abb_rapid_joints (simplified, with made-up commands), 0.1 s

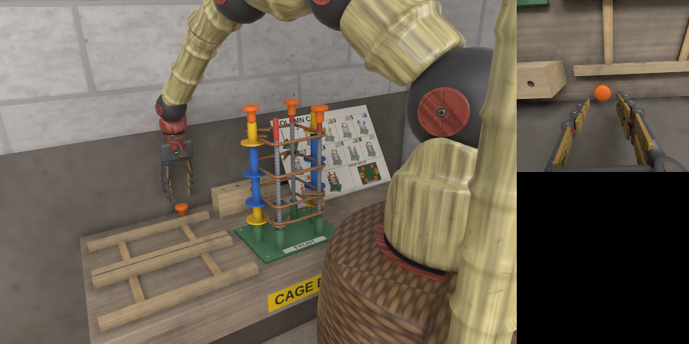R joints 11 48 25 57 -4 38 17, 805 -168 90, 18 -9 -98, 42 91 0, 55. Torso joints 224. Base. Camera -25 481 518, 58 -74 -35, -80 -60 -5
MoveAbsJ [11.3,48.5,25.0,57.4,-4.5,37.9,16.9], v10, fine, tool0;
g_MoveTo 55.2;
Set_torso [223.6];
Set_base [0.0,0.0,0.0];

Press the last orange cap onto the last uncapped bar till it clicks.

MoveAbsJ [11.2,49.1,25.8,57.4,-4.8,35.6,17.6], v150, fine, tool0;
Set_base [0.0,-0.2,0.0];
